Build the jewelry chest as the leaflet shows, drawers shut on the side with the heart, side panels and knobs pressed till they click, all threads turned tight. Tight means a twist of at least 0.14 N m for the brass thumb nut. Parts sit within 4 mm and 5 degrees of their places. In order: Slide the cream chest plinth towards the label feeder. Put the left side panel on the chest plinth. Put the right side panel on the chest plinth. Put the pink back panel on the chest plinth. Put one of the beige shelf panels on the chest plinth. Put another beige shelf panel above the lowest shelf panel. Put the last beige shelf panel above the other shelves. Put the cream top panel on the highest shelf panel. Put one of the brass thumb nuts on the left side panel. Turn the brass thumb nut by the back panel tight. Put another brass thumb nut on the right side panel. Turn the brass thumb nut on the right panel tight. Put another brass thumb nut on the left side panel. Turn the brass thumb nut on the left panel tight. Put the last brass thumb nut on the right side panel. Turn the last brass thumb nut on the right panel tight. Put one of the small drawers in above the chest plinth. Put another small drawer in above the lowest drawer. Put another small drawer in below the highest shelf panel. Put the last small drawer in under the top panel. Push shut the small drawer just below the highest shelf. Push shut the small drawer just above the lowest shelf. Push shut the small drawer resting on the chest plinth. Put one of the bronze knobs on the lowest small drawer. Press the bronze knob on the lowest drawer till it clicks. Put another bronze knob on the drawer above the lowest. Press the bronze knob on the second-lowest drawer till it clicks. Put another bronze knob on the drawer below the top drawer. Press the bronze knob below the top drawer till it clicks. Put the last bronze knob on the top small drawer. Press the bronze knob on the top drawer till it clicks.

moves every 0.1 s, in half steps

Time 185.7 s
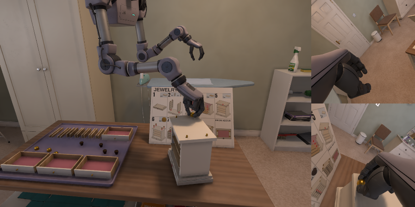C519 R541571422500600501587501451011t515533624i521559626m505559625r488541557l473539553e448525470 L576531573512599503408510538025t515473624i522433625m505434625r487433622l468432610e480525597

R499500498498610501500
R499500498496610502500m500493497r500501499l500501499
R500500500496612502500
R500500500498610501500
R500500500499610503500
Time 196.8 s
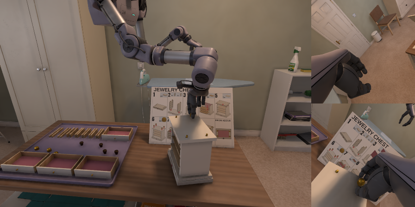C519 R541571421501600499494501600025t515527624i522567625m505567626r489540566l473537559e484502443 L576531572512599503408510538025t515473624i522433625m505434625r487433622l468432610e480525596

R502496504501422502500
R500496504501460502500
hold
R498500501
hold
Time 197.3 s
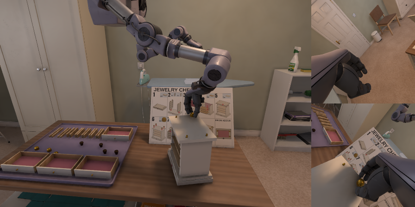C519 R541571421500600500460500592025t515527624i522567625m505567626r489540566l473537559e496493445 L576531572512599503408510538025t515473624i522433625m505434625r487433622l468432610e480525597

Rt500501500m500499500
R498502501t500504500i500496500m500495500
R499506503500502500500t500505500i500495500m500494500
R499506503500504500500t500505500i500495500m500494500
R500504500500506500500t500505500i499495500m500494500
Rt499500500i499495500m500496500
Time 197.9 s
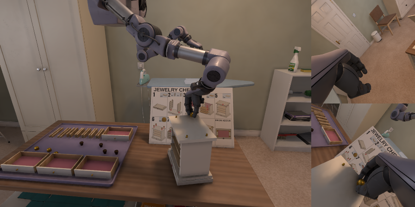C519 R541571421500600500462500593015t515532625i522562626m505561626r489540566l473537559e496493445 L576531572512599503408510538025t515473624i522433625m505434625r487433622l468432610e480525597

R500500500500504500500m500499499
R500502500500528500500t500507498i500497499m500495498
R500502500500566500500t501515495i500495497m500492496r500500497l500500498
R500502500500592500500t502519494i499492497m500490496
R500500500500606500500r500500497l500500497
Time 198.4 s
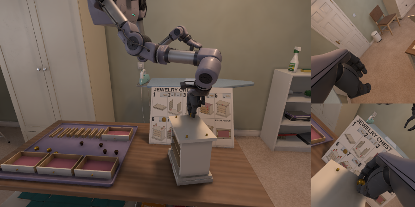C519 R541572421500600499503501600011t514534624i522560625m505559625r489540563l473537558e482504443 L576531572512599503408510538025t515473624i522433625m505434625r487433622l468432610e480525597

R500500500502610499500i499492497r500500497
R500500500501612497500i499491497l500500498
R501500502499612498500r500500497l500500498
R501500502499612498500
R503500501501612497500r500501497l500501498
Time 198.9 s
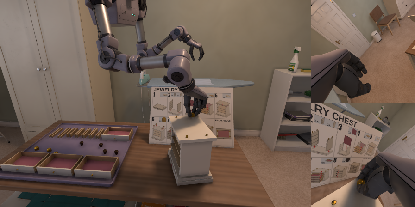C519 R541572422499600500585501552011t515534624i522560625m505559626r489540559l473537554e453518447 L576531572512599503408510538025t515473624i522433625m505434625r487433622l468432610e480525597

R503500501501612497500
R502500499499610498500
R502500499497612499500t503517494i499492497r500501499l500501498
R502500499497612499500
R502500499498612501500
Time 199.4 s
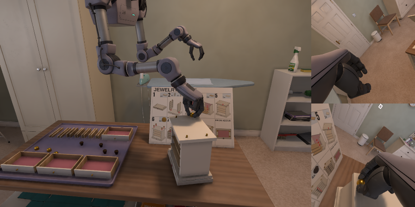C519 R541572422500600501590501455011t515533624i522560625m505559625r488541557l473539552e447525469 L576531572512599503408510538025t515473624i522433625m505434625r487433622l468432610e480525597

R504500498498610501500r500501499l500501499
R504500498498608501500
R502500499496610502500
R502500499496614502500
R502500499498612501500
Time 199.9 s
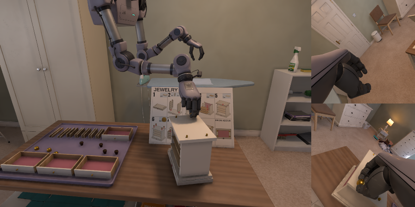C519 R541572422500600501510501401011t515533624i522559625m505558625r488542556l472540551e464522481 L576531572512599503408510538025t515473624i522433625m505434625r487433622l468432610e480525597

R501500497498610501500
R501500497499612503500
R501500497501610502500
R501500497501610502500
R499500498499610503500
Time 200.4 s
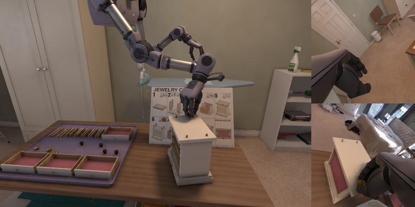C519 R541572421501600500422501437011t513533624i521559625m505559625r488542556l472540551e488509472 L576531572512599503408510538025t515473624i522433625m505434625r487433622l468432610e480525597

R499498498499594503500
R499498498501552502500t506518495i499494498m500492497r500501500
R499498498500516500500
hold
hold
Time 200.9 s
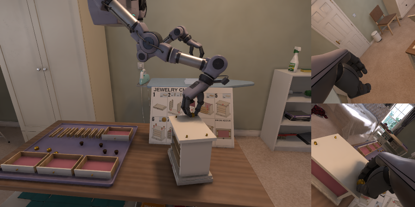C519 R541572422500600500403500475011t515533625i522560625m505559626r488543556l472540551e498500465 L576531573512599503408510538025t515473624i522433625m505434625r487433622l468432610e480525597

R499500498500502500500t502510497i500496499m500495498
R499498498500504500500t500501500i500499500m500499500
Rt500499500i500501500m500501500
R501496497498498501500
R501496497500466500500t500500499i500501500m500501500
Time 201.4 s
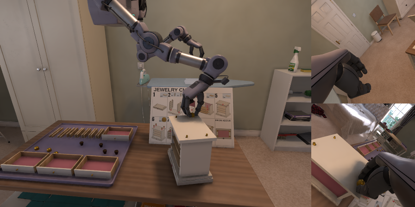C519 R541571421500600500403500476015t514531625i522561625m505561626r488543556l472540551e498500465 L576531572512599503408510538025t515473624i522433625m505434625r487433622l468432610e480525597

R502496499500430500500t500500499i500501500m500501500
R499500503500412500500t500496500i500504500m500503499
R499502503500410500500t500494500i501506500m500506499r500498504l500499504
R499502503498408501500i500504500r500497506l501498505
R501500502498408501500t500498500i500502500m500503500r500497507l501498506
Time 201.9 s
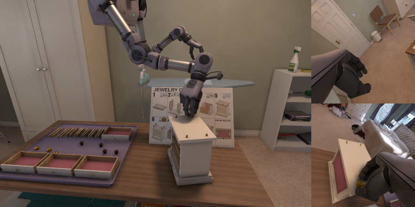C519 R541571421500600501444500417025t515526624i522566625m505567625r488541559l473539554e481514476 L576531572512599503408510538025t515473624i522433625m505434625r487433622l468432610e480525597

R501500502499408498500r500499505l500499505
R498500501499414498500t500501500r500500504
R499500503499446498500l500500502
R501500502499478498500
Rr500500501
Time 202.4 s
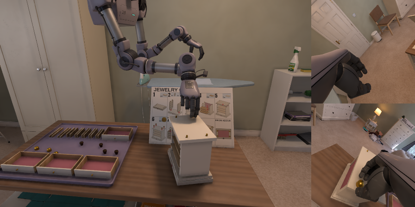C519 R541570421500600500499500400026t515526624i522566625m505567625r489540565l473538559e467521481 L576531572512599503408510538025t515473624i522433625m505434625r487433622l468432610e480525597

R500502500500500500500
hold
R500500500
Rt500502500i500498500m500498500
R500502500500502500500t500505500i500495500m500495500
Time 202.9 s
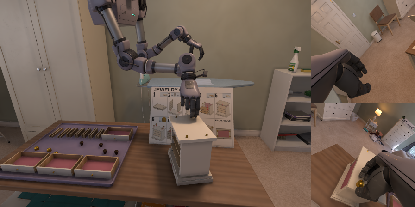C519 R541571421500600500499500400023t515527624i522565625m505566625r489540566l473538559e467521481 L576531572512599503408510538025t515473624i522433625m505434625r487433622l468432610e480525597

R500506500500504500500t500505500m500495500
R502504499500504500500t500505500i500495500m500495500
R500502500500504500500t500499500i500495500m500495500
R500500500500504500500i500495500m500495500
R500502500500512500500i500499500m500494500
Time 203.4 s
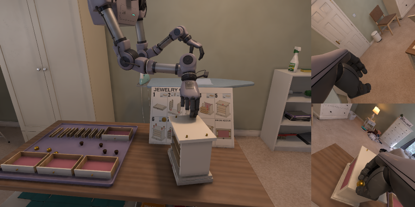C519 R541571421500600500495500400015t514529625i521559626m505559626r489540566l473538559e468520481 L576531572512599503408510538025t515473624i522433625m505434625r487433622l468432610e480525597

R500502500500548500500t501506499i500498499m500498499
R500502500501588502500t502513497i500495498m500497498r500500498l500500498
R503502501501612502500t502519494i499492497m500495496r500500497
R500500500500606500500t503519494i499491497m500492496l500500497
R498498501498568501500t503517495m500491496r500500497
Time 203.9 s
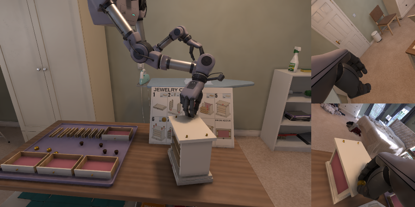C519 R541572421501600500426500433011t513532624i521558625m505560625r489540563l473538557e486511474 L576531572512599503408510538025t515473624i522433625m505434625r487433622l468432610e480525597

R498498501501528502500t504516495m500490496r500500497l500500498
Rl500500498
Rr500500497l500500498
Rt502512496i499494498m500493497
R500500500500502500500t500504499i500498499m500498499r500500501l500500501
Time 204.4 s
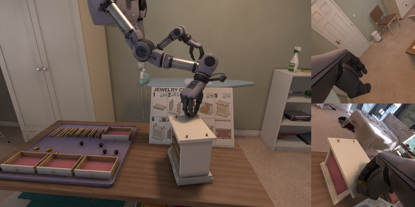C519 R541572421500600500422500437012t515532624i521558625m505559625r489540559l473538554e489509472 L576531572512599503408510538025t515473624i522433625m505434625r487433622l468432610e480525597

Rt500499500i500501500m500501500
R501496502500504500500
R500496500500496500500i500501500m500501500
R500496500500458500500t500499500i500501500
R501500502500416500500t500497500i500503500m500503500
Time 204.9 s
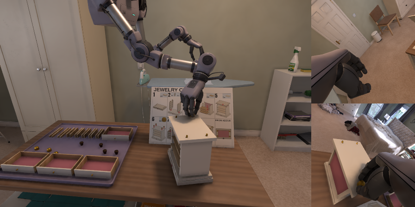C519 R542571421500600500429500430015t514531624i522560625m505562626r489540561l473538555e487511473 L576531572512599503408510538025t515473624i522433625m505434625r487433622l468432610e480525597

R497502504500394500500t500495500i501507500m500506499r500500502l500500501
R498500501500390500500r500500503l500500503
R500498500499388498500t501499500m500503500r500500504l500500503
R500498500499386498500
R498500501499390498500l500500501
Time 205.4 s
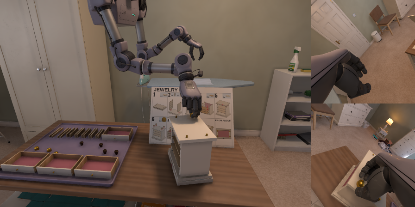C519 R541571422499600501529501404025t515527624i522567625m505567625r489540565l473538558e463522481 L576531572512599503408510538025t515473624i522433625m505434625r487433622l468432610e480525597

R498500501499390498500r500500501l500500501
R497498499499390498500
R499498498501390497500
R499498498501388497500
R499498498501390497500
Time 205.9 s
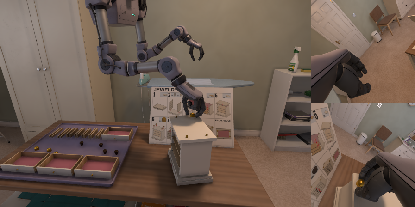C519 R541571422499600499596501473025t515527624i522567625m505567625r489540566l473538559e447524468 L576531572512599503408510538025t515473624i522433625m505434625r487433622l468432610e480525597

R500498500502388499500
R502496499504396498500
R501496497504432498500
R499498498504472498500
hold
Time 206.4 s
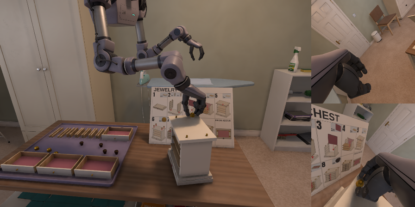C519 R541571422500600500595500532025t515527624i522567625m505567625r489540566l473538559e448520450 L576531572512599503408510538025t515473624i522433625m505434625r487433622l468432610e480525597

hold
hold
hold
R500502500500502500500t500503500i500496500m500496500
R500504500500504500500t500504500i500495500m500495500
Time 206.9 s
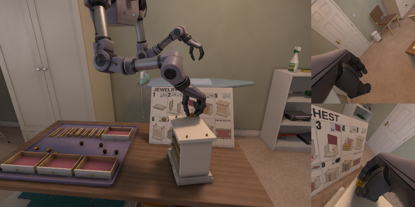C519 R541571422500600500595500531022t515528624i522565625m505565626r489540566l473538559e448520450 L576531572512599503408510538025t515473624i522433625m505434625r487433622l468432610e480525597

R500504500500504500500t500504500i500495500m500495500
R500502500500504500500t500504500i500495500m500495500
R500502500500504500500t500504500i500495500m500495500
R501502502500512500500t500499500i500499500m500494500
R500502500498548501500m500494500
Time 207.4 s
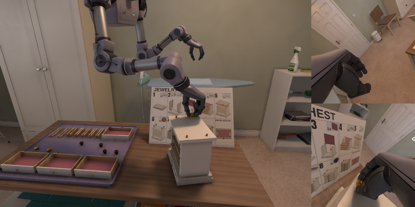C519 R541571422500600500598500522015t515530625i522561626m505558626r489540566l473538559e447520452 L576531572512599503408510538025t515473624i522433625m505434625r487433622l468432610e480525597

R500502500500582500500t500506499i500496499m500498499
R499500503500564500500t501517495i499490497m500495496r500500498l500500498
R499500503500526500500t503527491i499486496m500490494r500500497
Rt505528489i499486495m500486493l500500497
Rt505524491i499487495m500488494r500500497
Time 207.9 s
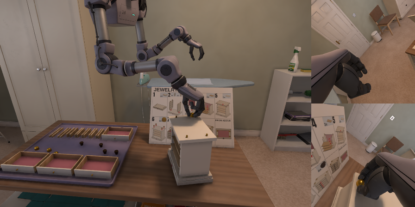C519 R541571422500600500599500486011t513533624i521559626m505557625r489540563l473538557e446523461 L576531572512599503408510538025t515473624i522433625m505434625r487433622l468432610e480525597

R501500502500506500500t506521492i499488495m500490495r500500497l500500498
R501500502500546500500t506524491i499487495m500489495l500500498
R501500502500580500500t506527489i499485494m500488494r500500497l500500498
R502500504498564501500l500501498
R504500503498528501500r500501497l500501498
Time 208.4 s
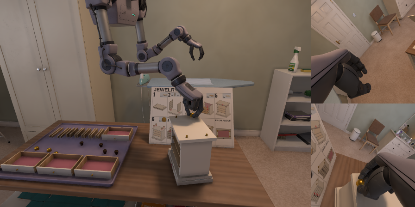C519 R541572422500600500586500448010t512533624i521559625m505557625r489540559l473538554e448525471 L576531572512599503408510538025t515473624i522433625m505434625r487433622l468432610e480525597

Rt507526490l500501498
hold
R503498501500508500500t509527489r500501499l500501499
R503500501500546500500
R504500503500582500500
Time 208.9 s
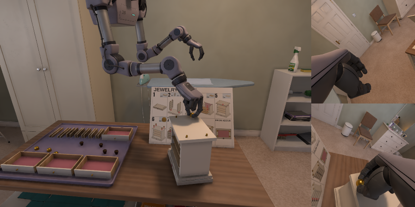C519 R541572422500600500573500431010t514532624i521559625m505556625r488542557l472539552e450525474 L576531572512599503408510538025t515473624i522433625m505434625r487433622l468432610e480525597

R504498503499564498500
R504498503499528498500
R503500501500506500500
hold
hold
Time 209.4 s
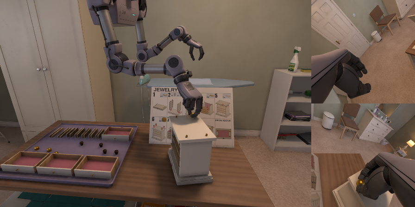C519 R541572422500600499557500418010t515533624i521559625m505557625r488542556l472539552e454524479 L576531572512599503408510538025t515473624i522433625m505434625r487433622l468432610e480525597

R503500501502532499500
R503500501502558499500
R503498501500544500500
hold
R502500499500504500500
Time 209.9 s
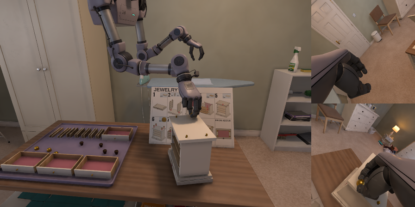C519 R541571422500600500532500405010t514533624i521559625m505557625r488542556l472539552e460523481 L576531572512599503408510538025t515473624i522433625m505434625r487433622l468432610e480525597

hold
hold
R502500499500524500500
R502500499500544500500
R502498499500534500500
R502498499500514500500
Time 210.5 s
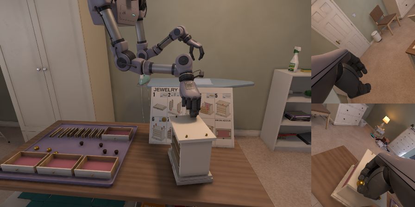C519 R541571422500600500513500401010t512533624i521558625m505558625r488542556l472539552e464522481 L576531572512599503408510538025t515473624i522433625m505434625r487433622l468432610e480525597

Rt510527489r500501499l500501499
hold
Rt508520493i499490496m500490495
Rt503507498i500496499m500497499r500499500l500499500
Rt499500500i500501500m500501500r500499501l500499501
Rt500499500
Ri500501500m500501500
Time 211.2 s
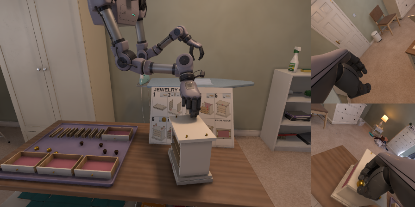C519 R542571422500600500511500401014t511530624i522560625m505559626r488542556l472539552e465522481 L576531572512599503408510538025t515473624i522433625m505434625r487433622l468432610e480525597

Rt501500500i500501500
Rt501498500i500503500m500503500
Rt502495500i501508500m500508500r500499503l500499502
Rt503491500i501511500m500511500r500499505l500499504
Rt502494500i501508500m500508500r500498506l500499505
Rt501498500i500503500r500499505l500499505
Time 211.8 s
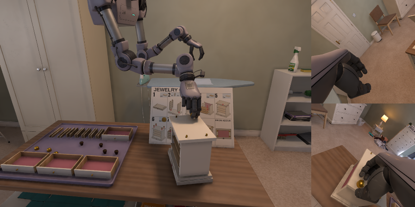C519 R542571422500600500511500401033t514522624i523570625m505570626r489541561l473538555e465522481 L576531572512599503408510538025t515473624i522433625m505434625r487433622l468432610e480525597

Rr500499504
R500498500r500500503l500500502
R500480500l500500501
R496460502500496500500
R480454501500484500500
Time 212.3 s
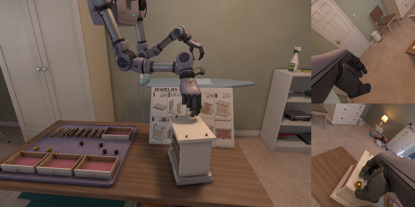C519 R541567422500600500512500401033t515523624i523570625m505571626r489540566l473538559e464522482 L576531572512599503408510538025t515473624i522433625m505434625r487433622l468432610e480525597

R460466501500470500500
R442484502500462500500
R435498501500460500500
R433510502500462500500
R433516502500462500500
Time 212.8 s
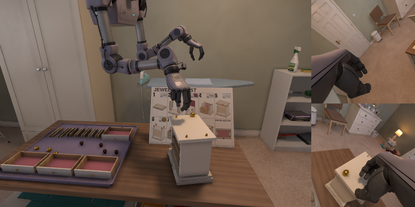C519 R527563422500600499543499409033t515523624i523570625m505571626r489540566l473538559e445525482 L576531572512599503408510538025t515473624i522433625m505434625r487433622l468432610e480525597

R431520503500462500500
R431520503500462500500
R431522503503460501500
R433522502503462501500
R432524500500462500500
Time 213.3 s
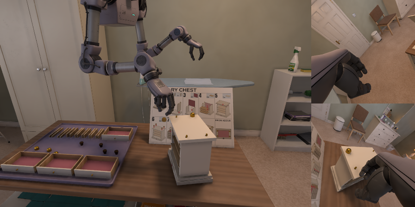C519 R509569423499600500572500430033t515523624i523570625m505571626r489540566l473538559e418523474 L576531572512599503408510538025t515473624i522433625m505434625r487433622l468432610e480525597

R432526500500462500500
R435526501502462499500
R435526501502462499500
R433526502502462499500
R431528503502460499500
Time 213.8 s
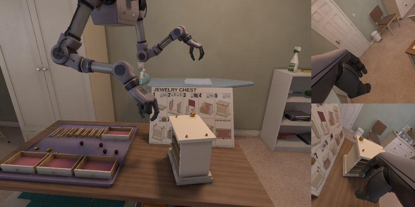C519 R491576424500600500592500460033t515523624i523570625m505571626r489540566l473538559e394511460 L576531572512599503408510538025t515473624i522433625m505434625r487433622l468432610e480525597

R435528501500462500500
R433528502500462500500
R435528501502462499500
R432530500500462500500
R435530501500462500500
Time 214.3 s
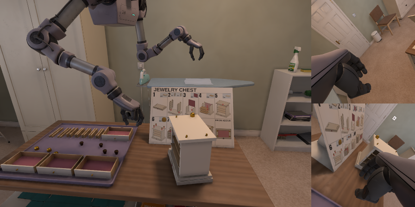C519 R476582424500600500600500491033t515523624i523570625m505571626r489540566l473538559e382496447 L576531572512599503408510538025t515473624i522433625m505434625r487433622l468432610e480525597

R434530504501460502500
R435530501501460502500
R435530501503460501500
R435530501503462501500
R435528501501462502500
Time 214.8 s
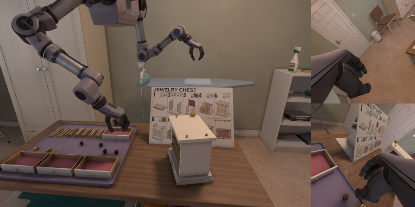C519 R456591425500600500596500530033t515523624i523570625m505571626r489540566l473538559e381485434 L576531572512599503408510538025t515473624i522433625m505434625r487433622l468432610e480525597

R436530503501460502500
R438530504503460501500
R438530504502460499500
R436530503502460499500
R436530503501460502500
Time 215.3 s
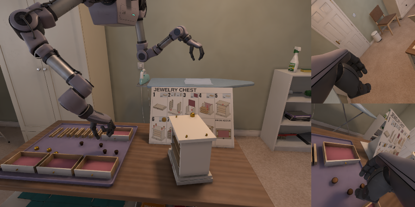C519 R439599425501600499579500561033t515523624i523570625m505571626r489540566l473538559e383483430 L576531572512599503408510538025t515473624i522433625m505434625r487433622l468432610e480525597

R438530504501460502500
R438532504501460502500
R436532503501460502500
R440530503501462502500
R446528502501464502500
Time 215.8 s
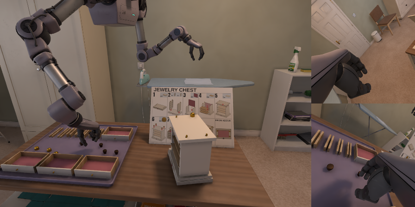C519 R423607426500600500553500585033t515523624i523570625m505571626r489540566l473538559e385490434 L576531572512599503408510538025t515473624i522433625m505434625r487433622l468432610e480525597

R467518502501476502500
hold
R498500501
R500500500
B499500499
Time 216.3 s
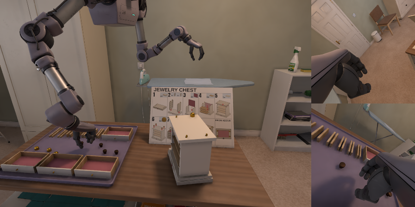C519 R418610426500600500543500590033t515523624i523570625m505571626r489540566l473538559e386492435 L576531572512599503408510538025t515473624i522433625m505434625r487433622l468432610e480525597

B493497495
B480491487
B466485477
B454481469
B448479465
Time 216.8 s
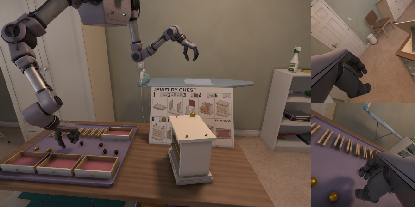C519 R394610428499600500550500587033t515523624i523570625m505571626r489540566l473538559e367492438 L561531561512599502411510545025t515473624i522433625m505434625r487433622l468432610e470525593

B445478464
B447479465
B453481468
B463484474
B476490483
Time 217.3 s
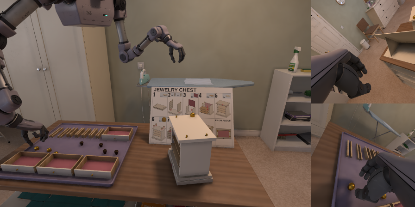C519 R354609433499600500559500580033t515523624i523570625m505571626r489540566l473538559e327492448 L536531547512599501417510555025t515473624i522433625m505434625r487433622l468432610e449525589

B490496493
hold
hold
hold
hold
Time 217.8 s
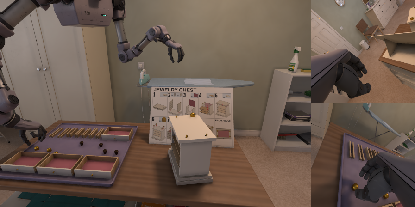C519 R353610434500600500560500580033t515523624i523570625m505571626r489540566l473538559e324492449 L536531547512599500417510555025t515473624i522433625m505434625r487433622l468432610e447525589

hold
hold
R499514498
R500528496
R503534496499500498500
R502532499
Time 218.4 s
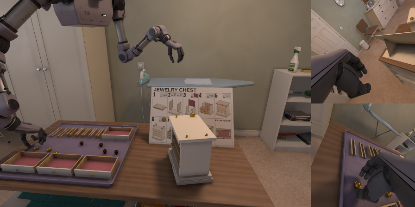C519 R353613433500600500560500580033t515523624i523570625m505571626r489540566l473538559e327497450 L536531547512599501417510555025t515473624i522433625m505434625r487433622l468432610e447525589

R500526500
R500518500
hold
hold
hold
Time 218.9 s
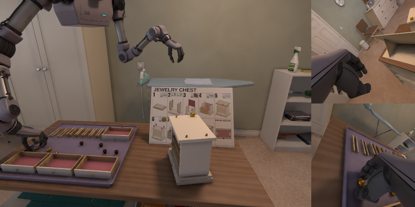C519 R353618433500600500560500580032t515523624i523570625m505571626r489540566l473538559e331501451 L536531547512599500417510555025t515473624i522433625m505434625r487433622l468432610e447525589

hold
Rt500502500i500498500m500497500
Rt500505500i500495500m500494500
Ri500495500
Rt500505500i499495500m500494500
Rt500505500i499495500m500494500
Ri499495500m500494500
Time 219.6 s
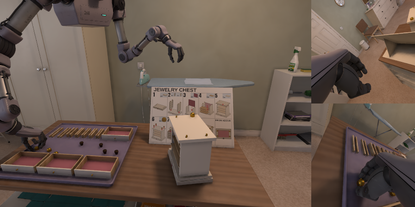C519 R353618433500600500560500580019t515529624i522563626m505562626r489540566l473538559e331501451 L536531547512599500417510555025t515473624i522433625m505434625r487433622l468432610e447525589

Rt500504500i499494500m500494500
Rt500505500i499494500m500494500
Rt501503499i500498499m500498499
Rt501508498i500497499m500497498r500500499l500500499
Rt501512496i500495498m500496497r500500497l500500497
